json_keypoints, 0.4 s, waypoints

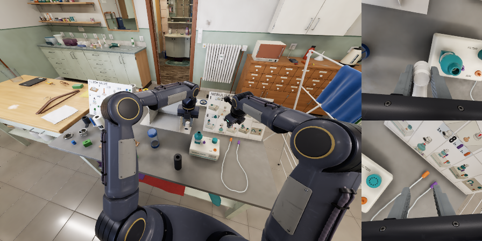R 612 -146 212, 35 -8 -93, 65 -69 30, 38. L 550 105 210, 1 0 -100, 6 -100 0, 28. Base. Head 14 43. Camera 54 21 708, 71 18 -68, 25 -97 0
{"right": {"points": [570.2, -136.4, 323.6, 593.6, -125.8, 202.8, 631.3, -166.0, 220.4]}, "left": {"points": [549.1, 105.2, 329.5, 551.4, 81.3, 209.5, 548.6, 129.4, 209.5]}, "base": [0.0, 0.0, 0.000], "head": [0.249, 0.751]}

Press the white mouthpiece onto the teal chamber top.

{"right": {"points": [569.2, -163.3, 279.8, 595.1, -173.2, 159.9, 644.5, -176.7, 183.4]}, "left": {"points": [542.5, 35.8, 321.5, 542.6, 25.4, 201.5, 543.3, 45.6, 201.5]}, "base": [0.2, 0.0, -0.001]}
